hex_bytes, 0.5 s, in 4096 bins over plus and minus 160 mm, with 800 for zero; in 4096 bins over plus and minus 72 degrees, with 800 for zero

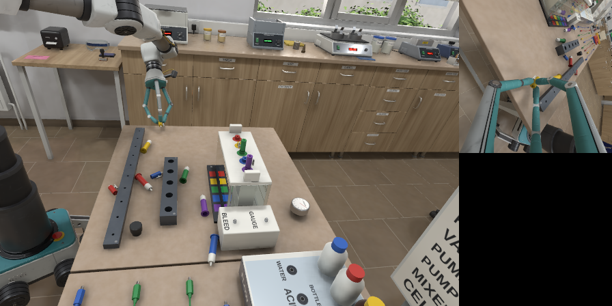R -214 481 904, 24 64 -73, -72 -38 -58, 9, tips 0 -12 199, 6 3 198, -11 8 199. Base. Camera 526, 6 55 83, 100 -10 0

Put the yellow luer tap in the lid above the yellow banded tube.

8118047F57F77F17FFFFF800800800800800800800800800800800800
